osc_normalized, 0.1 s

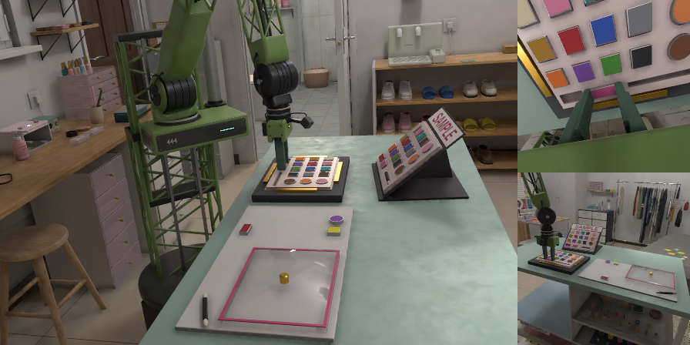R 660 108 29, 0 0 -100, 78 -63 0, 37. Base. Camera 1817 -479 495, -86 38 -34, 43 90 -10

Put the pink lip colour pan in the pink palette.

[0.000, 0.001, 0.000, -0.012, 0.008, -0.001, 0.10, 0.000, 0.000, 0.000]
